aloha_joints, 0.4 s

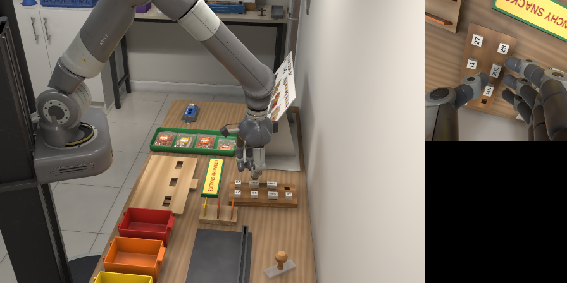R joints 19 29 4 108 -15 50 -112, 561 -135 868, 0 1 -100, 9 100 1, 22, tips 0 -24 176, 30 22 178, 0 21 178, -30 22 178. Torso joints 702. Camera 151 -1138 1603, 24 83 -51, 96 -27 0
[0.328, 0.513, 0.071, 1.879, -0.266, 0.880, -1.957, 0.14, 0.000, -0.024, 0.176, 0.030, 0.022, 0.178, 0.000, 0.021, 0.178, -0.030, 0.022, 0.178, 0.702]

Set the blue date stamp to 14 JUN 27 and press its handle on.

[0.373, 0.632, 0.026, 1.691, -0.276, 0.958, -1.938, 0.15, 0.000, -0.024, 0.176, 0.030, 0.021, 0.178, 0.000, 0.022, 0.178, -0.030, 0.021, 0.178, 0.702]
